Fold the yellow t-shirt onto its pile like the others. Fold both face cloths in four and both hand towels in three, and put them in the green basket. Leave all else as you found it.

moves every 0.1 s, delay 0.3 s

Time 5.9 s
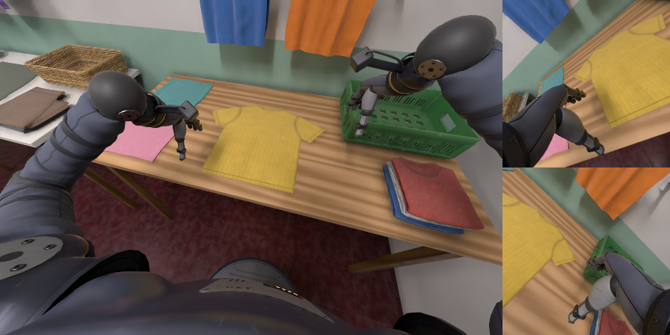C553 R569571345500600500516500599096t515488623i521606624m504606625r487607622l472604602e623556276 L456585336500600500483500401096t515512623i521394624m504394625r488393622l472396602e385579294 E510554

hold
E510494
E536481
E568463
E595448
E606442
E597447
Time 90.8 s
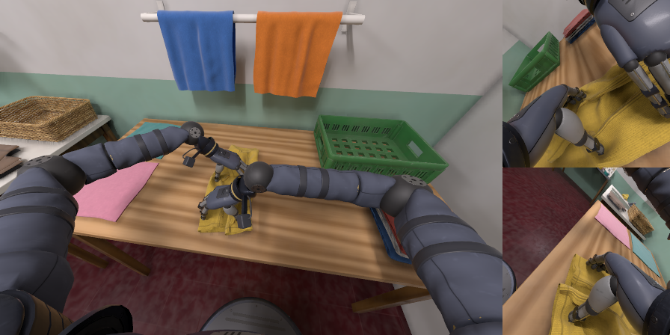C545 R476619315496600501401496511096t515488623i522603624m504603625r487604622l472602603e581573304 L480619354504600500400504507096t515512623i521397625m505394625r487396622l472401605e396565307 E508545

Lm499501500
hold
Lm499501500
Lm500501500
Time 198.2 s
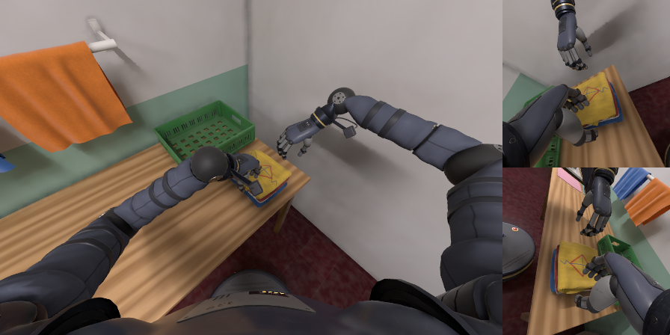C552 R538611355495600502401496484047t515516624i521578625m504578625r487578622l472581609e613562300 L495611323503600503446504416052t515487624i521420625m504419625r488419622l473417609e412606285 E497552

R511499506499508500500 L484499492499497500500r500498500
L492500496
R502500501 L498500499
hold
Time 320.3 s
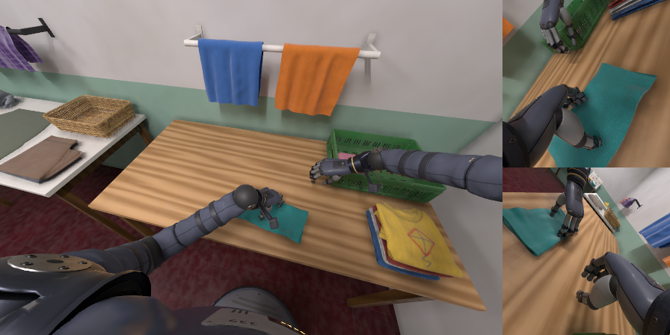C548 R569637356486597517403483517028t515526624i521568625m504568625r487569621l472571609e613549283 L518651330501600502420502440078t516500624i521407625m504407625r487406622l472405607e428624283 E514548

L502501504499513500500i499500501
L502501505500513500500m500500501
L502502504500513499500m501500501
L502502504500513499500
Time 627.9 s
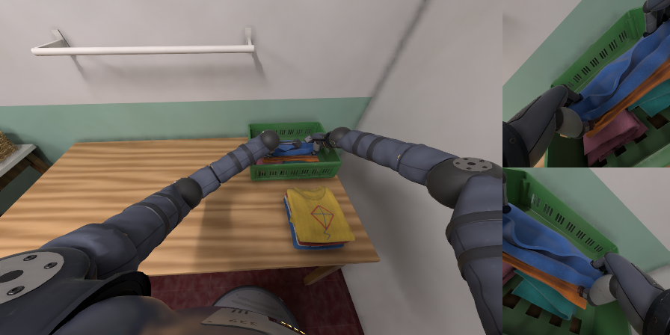C548 R569633397499599512496488599015t516532624i521562625m504562625r487561622l472563609e594559296 L519633393500599512495512401015t515469624i521438625m504438625r487439622l473424611e453600315 E514548

R500499497t500492500i500508500m500508500r500509500l501509500 L500498498t500508500i500492500m500492500r500491500l500493499
R499499497499500500500t500498500i500503500m500503500r500504500l500504500 L500498498499500500500t500503500i500498500m500497500r500496500l500496500
R500499497498500500500t500493500i500507500m500507500r500508500l500508500 L500499497498500500500t500506500i500494500m500493500r500493500l500493500
R500498497498500500500t500497500i500502500m500502500r500503500l500503500 L500499497t500503500i500497500m500497500r500497500l500497500
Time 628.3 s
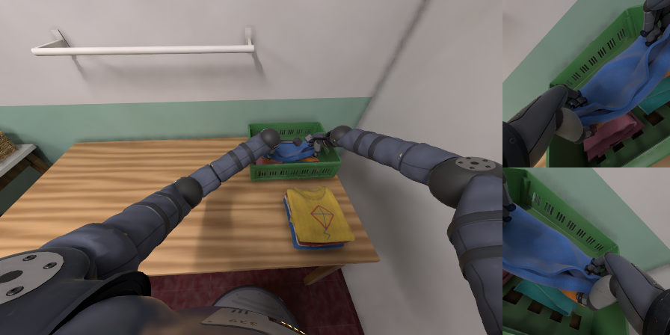C548 R569633396499600509496491600033t515523624i521571625m504571625r487571622l472573609e595558296 L519633392500600509495509401034t515478624i521428625m504429625r487429622l473427609e453599315 E514548

Rt500495500i500505500m500505500r500505500l500505500 L500498498499500500500t500504500i500496500m500496500r500495500l500496500
R500498498499500500500i500503500m500503500 L500498498499500500500t500503500i500497500m500497500l500497500
R500498498t500496500i500504500m500504500r500503500l500503500 L500497498499500500500t500503500i500497500m500497500r500497500l500497500
R500497498499500500500t500497500i500503500r500503500l500503500 L501497498499500500500t500503500i500497500m500497500r500497500l500497500
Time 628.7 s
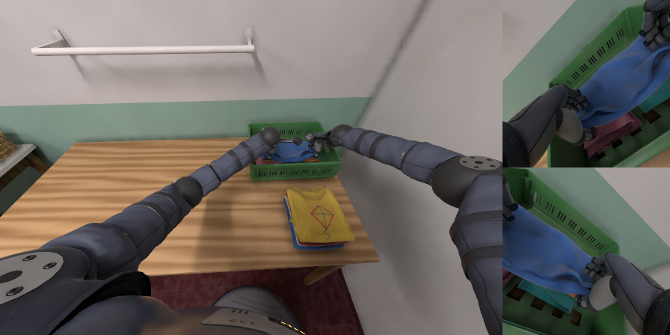C548 R569632394499600507496493600044t515517624i521576625m504577625r487577622l472579610e595558296 L519632391500600507495507400045t515483624i521423625m504423625r487423622l472421609e453599315 E514548

R500497498t500497500m500502500 L500497498499500500500
R500497498499500500500t500497500i500502500m500502500r500503500l500502500 L500498498499500501500t500503500i500497500m500498500r500497500l500497500
R500497498498500500500m500502500 L500498498499500501500i500498500m500498500
R500497499i500502500m500502500l500501500 L500497498499500500500t500502500
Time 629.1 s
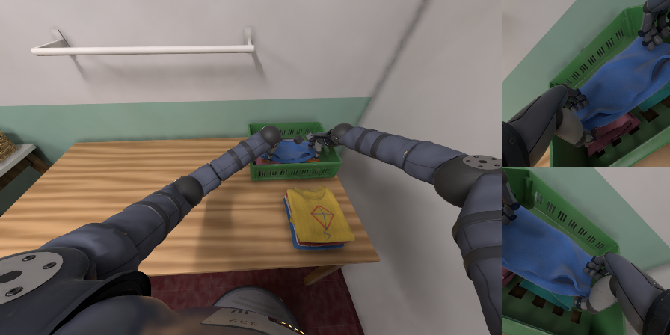C548 R569631394499600505496495600052t515513624i521581625m504581625r487581622l472584610e596557295 L519631390500600505495505400052t515487625i521419625m504419625r487419622l472417609e453599315 E514548

R500497499 L500497499
L500498500499500500500
hold
hold
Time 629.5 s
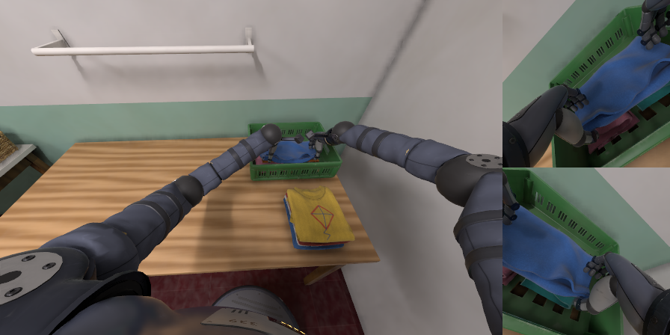C548 R569630393499600504496496600057t515511624i521583625m504583625r487583622l472585610e596556295 L519630389500600504495504400056t515489625i521418625m504417625r487417622l472415609e453598316 E514548

hold
R500500500499500499500t500496500i500503500m500503500r500504500l501503500 Lt500503500i500496500m500497500r500496500l501497500
Ri500504500m500504500l500504500 L499500499t500504500m500496500l500496500
R500499500t500494500i500505500m500506500r500506500l500505499 Lt500506500i500494500m500494500r500494500l500495499
Rm500504500 Lt500504500i500497500m500497500r500497500l500498500
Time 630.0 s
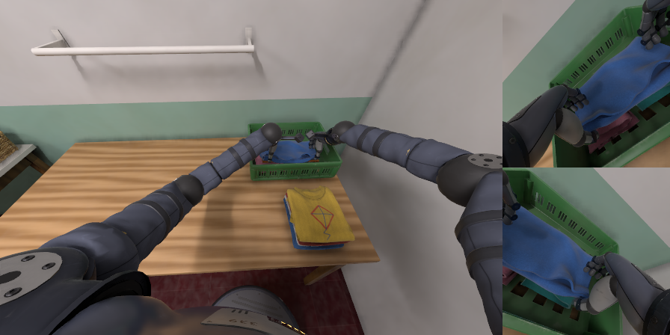C548 R570630393500600503496497600058t515510624i521584625m504584625r487584622l472586610e596556295 L519630389500600503495503400058t515490625i521417625m504417625r487416622l472413609e454598316 E514548

R500499499499500500500t500494500i500505500m500505500r500506500l500505498 L501500499499500499500t500506500i500495500m500494500r500495500l500496499
Rr500504500l500503499 Lm500496500
R500499500499500500500t500494500i500506500m500506500r500506500l500505498 L500499499499500500500t500506500i500494500m500494500r500494500l500495498
Rm500504500
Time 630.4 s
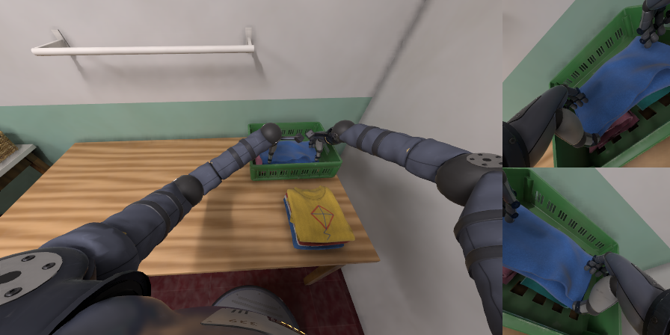C548 R570630393500600502496498600070t515504625i521589625m504590625r487590622l472591608e596556296 L519630389500600503495503400069t515496625i521411625m504411625r487410622l472409609e453598316 E514548

R500499499499500500500t500494500i500506500m500506500r500505500l500505498 L500498500499500500500t500506500i500494500m500494500r500494500l500494497
Rr500504500l500504498
R500498500499500500500t500496500i500505500m500505500r500504500l500504498 L500498500499500500500t501505500i500495500m500495500r500495499l500495498
R500498500t501497500r500503500 L500498500
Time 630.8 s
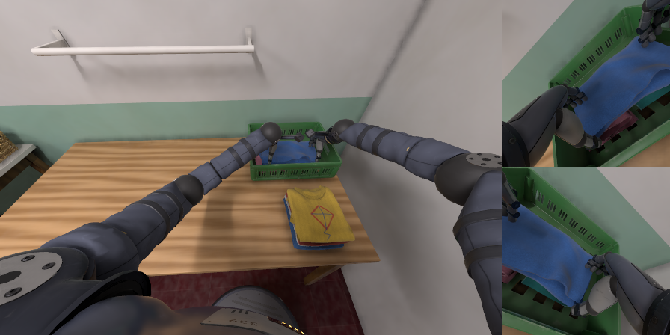C548 R570629392500600501496499600084t515497625i521596626m504596626r487597622l472597606e595556296 L519629389500600501495501400083t514502625i521404625m504404625r487404622l472404607e454598316 E514548

R499497500 L500497500
R500496499 L500496500
R500494499 L500493500
R500492499e501492500 L500492499
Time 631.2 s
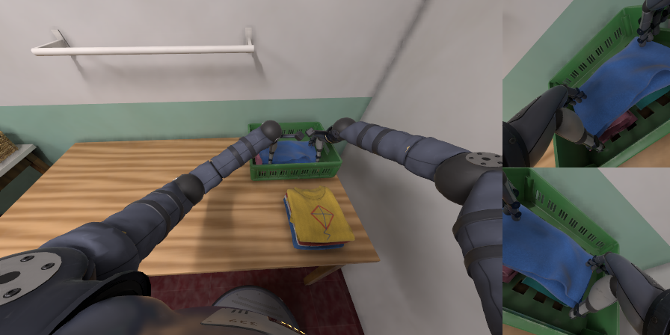C548 R570629392500600500496500600093t515492624i521601625m504600626r487601622l472600605e595555296 L519629389500600500495500400093t515507624i521399625m504400625r487399621l472401605e454597316 E514548

R500490499 L500491499
R500488499t500499500i500501500m500502500r500502499l500502499 L499489499t500501500i500499500m500498500r501499500l500498499
R500487498 L500486497
R501485496502500500500t500498500i500502500m500503500r500503500l500502499 L500485496502500500500t500502500i500498500m500497500r500497500l500497498
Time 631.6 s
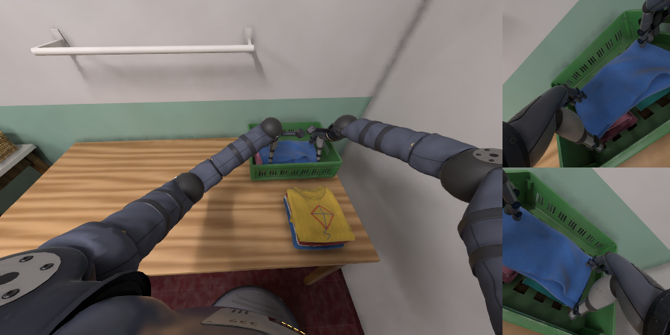C548 R570625392500600500496500600093t515492624i521601626m504601626r487601622l472600605e596552296 L519625388500600500495500400093t515507625i521399625m504400625r487399621l472401605e454596317 E514548

R500482494503500500500 L500482494503500500500
R500480493504500500500 L500481493504500500500e495496502
R500482492505500500500 L501481493505500500500
R500485493504500500500l500501500 L501484493504500500500
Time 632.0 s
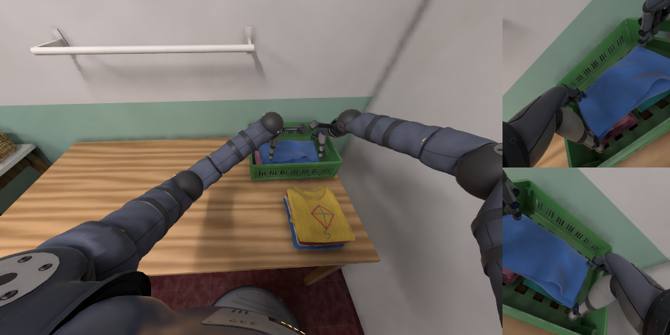C548 R570618391500600502496498600096t515490624i521602626m504604626r487604622l472602604e599548293 L519618387500600503495503400096t515509624i521397625m503397625r487396621l473400604e453595318 E514548

R500491496502500500500 L500492495502500500500
R501497499
hold
hold
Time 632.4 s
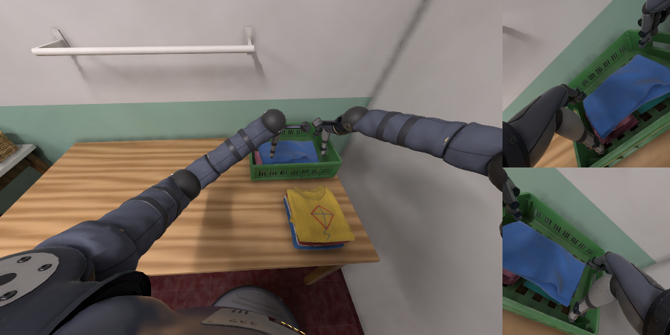C548 R570612388500600508496492600096t515490624i521601626m504604626r487605622l472602604e604543290 L519612384500600509495509400096t515510624i521397625m503396625r487396621l473401605e452595318 E514548

R499492495503501500500t500499500i500503499 L499491493503501499500t500501500i500499500l499496498
R499484489507501500500t500498500i500504499m500502500r501502500l499503498 L498482485507502499500t500502499i500498499m501498500r500498500l499495498
R499476481511501500500 L494474478511502499500
R498472476513502501500t500498499m500502500r500502500e525487475 L491471475513503499500t500502499i500497499m500498500r500498500
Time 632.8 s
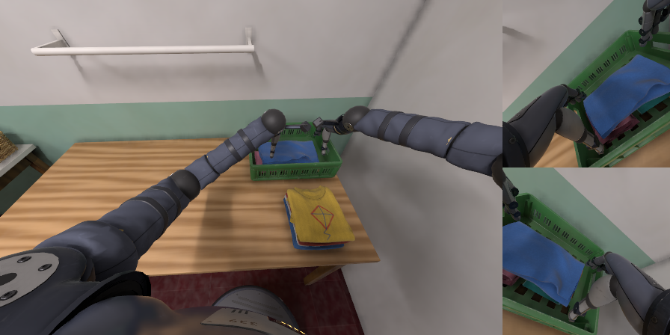C548 R570611387500600510497490599096t515490624i521602626m504604626r487605622l473601604e605542289 L519611383501599510495510401096t515510624i521396625m503396625r487396621l473400605e451595318 E514548

R498473474513503501500 L486474480513504499500
R497477474513503500500 L482480487512504498500l500499500
R497480474512503500500 L478484492511504498500
R497482472511503499500 L474485494511505498500
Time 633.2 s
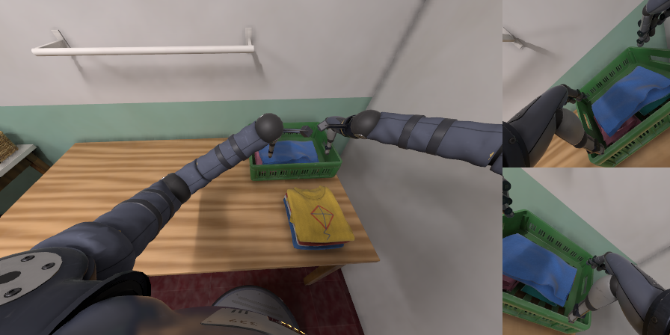C548 R569600379500596528500472596096t515488623i522605624m504606626r487607622l472601604e616538279 L515599375503596529491529405096t515512623i521396625m504394625r487393621l472396602e442598317 E514548

R497482471510504499500 L469487494510505498500e458500491
R497483470510504499500e513503481 L465488494510504498500e453498487
R497485469511503499500e512504482 L461490493511504498500e449498481
R498487469511503499500e511507482 L458492493511505497500
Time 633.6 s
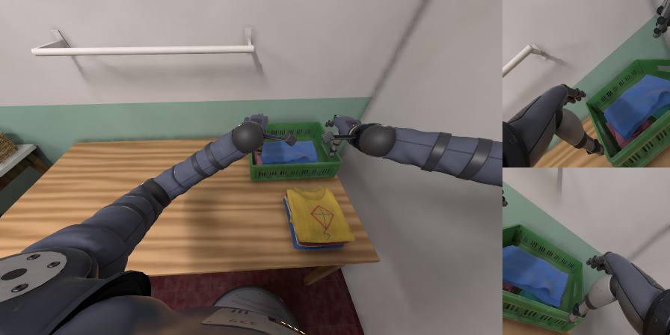C548 R568590367502589545505455589096t516488623i522605624m504606626r487607622l472601604e624541269 L504592372509589545485545412096t515512623i521394624m504394625r487393621l472397603e426599313 E514548

R498491468510504499500e509509485 L454494493510505497500
R498493468510504499500e506509488 L453496492510504498500
R498496474508503499500 L462498493508503499500
R499499483505502499500 L474499496505502499500
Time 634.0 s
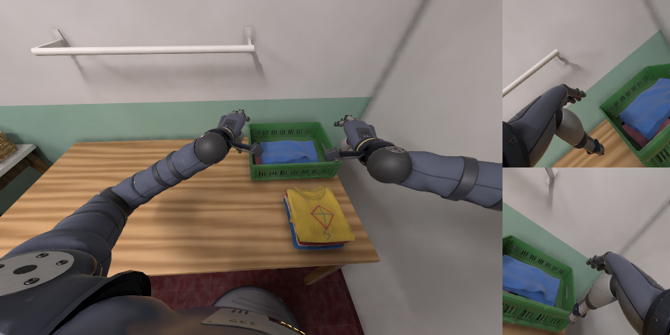C548 R568584353506580560509440580096t516488623i522605624m504606626r487607622l472601604e629543261 L486588369515580558481560422096t515512623i521394624m504394625r487393621l472397603e402596301 E514548

R501501493 L488500499502501499500
hold
L500500501500500500500
hold
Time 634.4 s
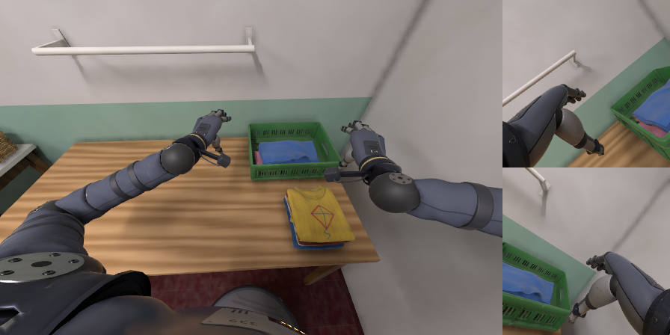C548 R568582345509574567511433573096t516488623i522605624m504606626r487607622l472601604e631546258 L474587367519574564480567428096t515512623i521394624m504394625r487393621l472397603e387590290 E514548

hold
hold
hold
R500500500
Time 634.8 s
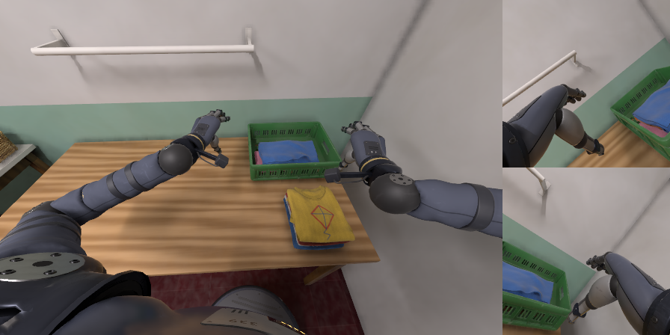C548 R568582345509574566510433574096t516488623i522605624m504606626r487607622l472601604e631546258 L474587367519574564480567428096t515512623i521394624m504394625r487393621l472397603e387590290 E514548

hold
hold
L500500500
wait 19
Rl500502499
hold
hold
hold
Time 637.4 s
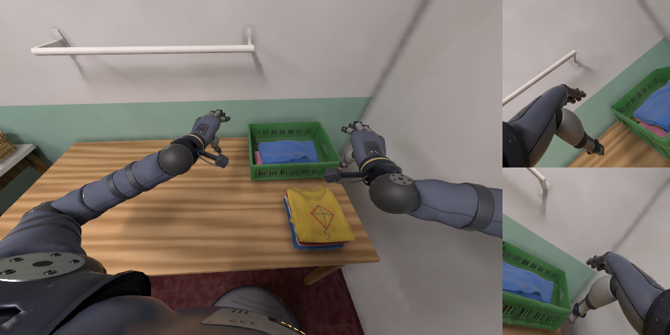C548 R568582345509574566510433574096t516488623i522605624m504606626r487607622l472603603e631546258 L474587367519574564480567428096t515512623i521394624m504394625r487393621l472397603e387590290 E514548

hold
hold
hold
hold
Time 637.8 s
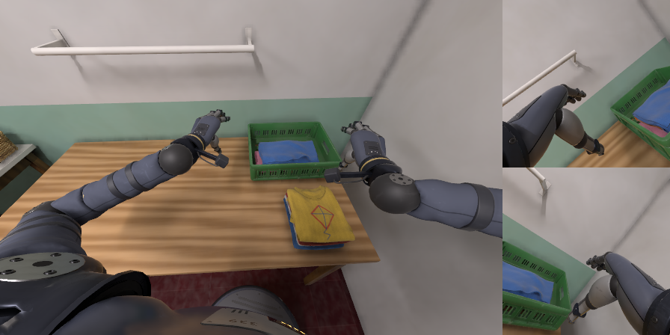C548 R568582345509574566510433574096t516488623i522605624m504606626r487607622l472604602e631546258 L474587367519574564480567428096t515512623i521394624m504394625r487393621l472397603e387590290 E514548

hold
hold
hold
hold
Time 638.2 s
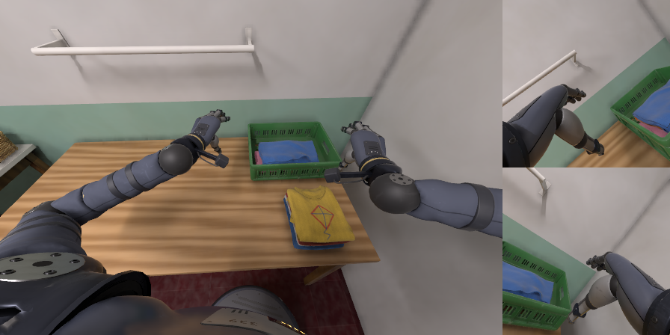C548 R568582345509574566510433574096t516488623i522605624m504606626r487607622l472604602e631546258 L474587367519574564480567428096t515512623i521394624m504394625r487393621l472397603e387590290 E514548

done
